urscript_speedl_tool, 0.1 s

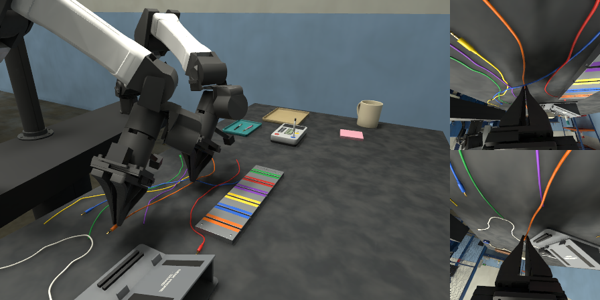R -177 315 410, -28 76 -58, 95 15 -26, 5. L -66 335 601, -33 82 -47, 85 4 -52, 2. Camera 361, 1 40 92, 100 -2 0

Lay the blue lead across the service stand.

speedl(in_tool([0.106, 0.149, -0.148, -0.46, -0.09, -0.40]), a=5) # right
rq_move(246) # right
speedl(in_tool([0.146, -0.068, -0.148, -0.41, -0.06, -0.69]), a=5) # left
rq_move(253) # left
